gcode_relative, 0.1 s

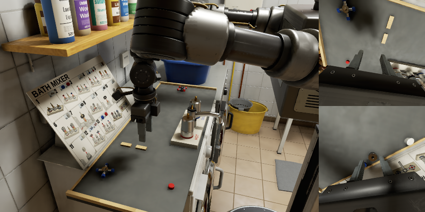R 643 -101 914, -1 0 -100, 31 95 0, 44. L 516 234 969, 0 0 -100, 0 -100 0, 50. Base. Camera 275 831 1407, 27 -84 -47, -95 -31 -1

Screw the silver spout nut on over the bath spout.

T1 G91 G1 X0.0 Y0.2 Z-2.3
